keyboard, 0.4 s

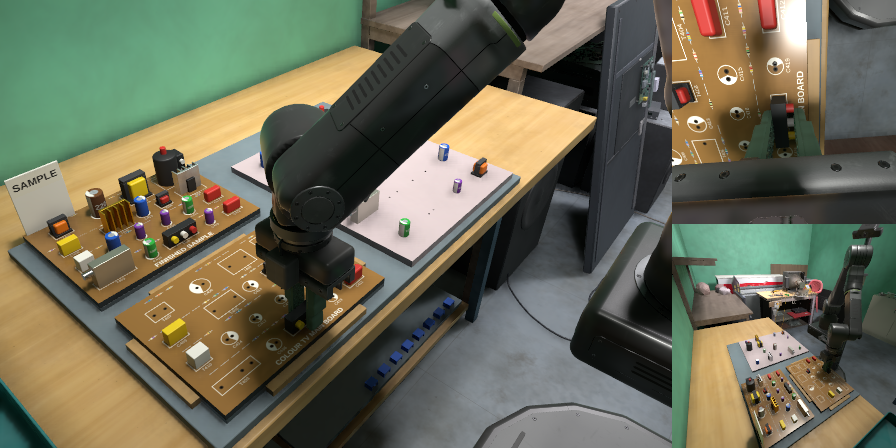R -31 484 460, 0 100 0, 76 0 -65, 20. Camera 1291, 1 60 80, 100 -1 0

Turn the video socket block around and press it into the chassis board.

> r2 z10
